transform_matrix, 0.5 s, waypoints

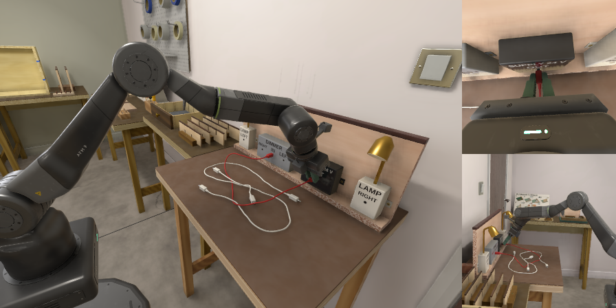R 805 -209 67, 53 7 -84, 13 -99 0, 12. Base. Camera 296 -590 425, 44 78 -44, 88 -48 3
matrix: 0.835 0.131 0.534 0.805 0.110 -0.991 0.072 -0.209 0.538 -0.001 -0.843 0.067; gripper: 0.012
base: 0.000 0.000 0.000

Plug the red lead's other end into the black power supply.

matrix: 0.814 0.125 0.567 0.822 0.103 -0.992 0.070 -0.207 0.572 0.001 -0.821 0.067; gripper: 0.000
